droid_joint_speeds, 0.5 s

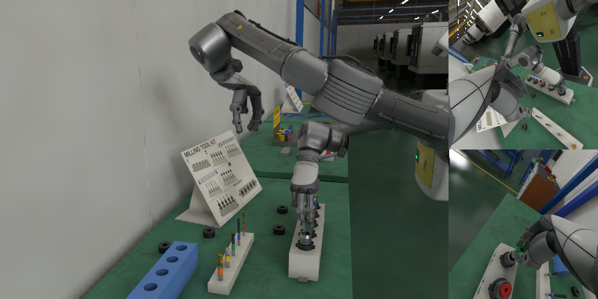R joints 72 15 -67 115 58 -70 30, 450 218 171, 0 0 -100, 17 98 0, 12, tips 16 35 133, 26 63 135, 7 64 135, -12 47 60. L joints 98 65 -65 76 142 -104 -72, 610 262 425, 0 0 -100, 51 86 0, 32, tips 15 -27 134, 26 -75 136, 7 -75 135, -11 -43 71. Torso joints 763. Base. Camera 398 1244 627, 26 -93 -25, -97 -26 -2

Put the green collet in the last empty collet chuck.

[-0.01, 0.01, 0.00, 0.01, 0.00, 0.00, 0.00, 1.00, 0.000, 0.000, 0.000, 0.000, 0.000, 0.000, 0.000, 0.000, 0.000, 0.000, 0.000, 0.000, 0.00, 0.00, 0.00, 0.00, 0.00, 0.00, 0.00, 0.69, 0.000, 0.000, 0.000, 0.000, 0.000, 0.000, 0.000, 0.000, 0.000, 0.000, 0.000, 0.000, 0.000, 0.000, 0.000, 0.000]
